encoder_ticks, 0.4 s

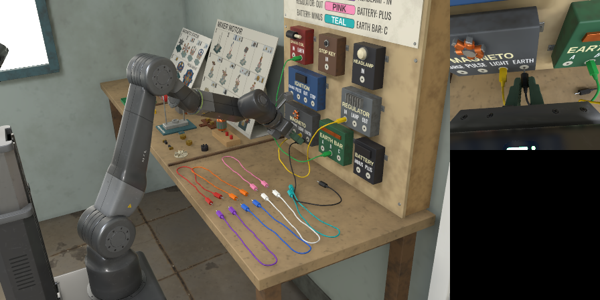R joints -19 35 79 -31 26 42, 738 117 904, 71 0 -71, 0 -100 0, 13. Torso joints 261. Base. Camera -46 -1096 1541, 36 83 -42, 91 -42 -6
1835,2446,2944,1692,2344,2526,13,261,0,0,2048

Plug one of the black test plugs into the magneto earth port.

1839,2461,2918,1712,2353,2502,0,261,0,0,2048
